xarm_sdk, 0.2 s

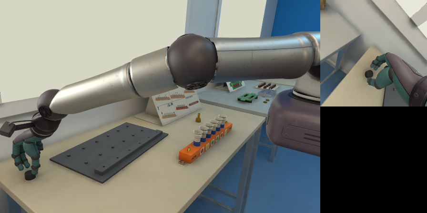R 710 377 35, 0 0 -100, 100 7 0, 33, tips 15 23 125, 24 71 125, 6 71 126, -9 40 66, -21 39 59. Base. Camera 96 671 418, 51 -81 -29, -84 -55 6
arm.set_servo_cartesian([709.9, 376.7, 34.6, -180.0, 0.1, 94.0])
arm.set_gripper_position(291)
arm.move_thumb(14.8, 22.9, 124.6)
arm.move_index(24.1, 71.1, 125.5)
arm.move_middle(6.0, 70.5, 125.5)
arm.move_ring(-9.5, 39.7, 65.9)
arm.move_little(-21.4, 39.4, 59.4)
base.move(0.0, 0.0, 0.0)

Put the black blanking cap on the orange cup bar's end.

arm.set_servo_cartesian([710.1, 376.4, 21.3, -180.0, 0.0, 94.1])
arm.set_gripper_position(271)
arm.move_thumb(14.8, 26.4, 124.6)
arm.move_index(24.1, 68.1, 125.5)
arm.move_middle(6.0, 68.0, 125.5)
arm.move_ring(-9.5, 39.8, 66.0)
arm.move_little(-21.0, 39.4, 58.7)
base.move(0.0, -0.1, 0.0)
